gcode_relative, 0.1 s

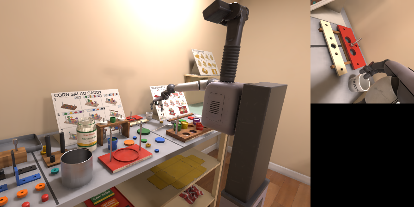R 637 -157 964, 6 -6 -100, 91 41 3, 69, tips 13 -1 104, 20 80 105, 5 79 105, -8 34 55. Base. Camera -300 753 1317, 71 -67 -23, -68 -73 6

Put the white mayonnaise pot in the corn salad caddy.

G91 G1 X20.4 Y-2.3 Z-2.4 A-0.2 B-0.4 C-1.9 S68.6
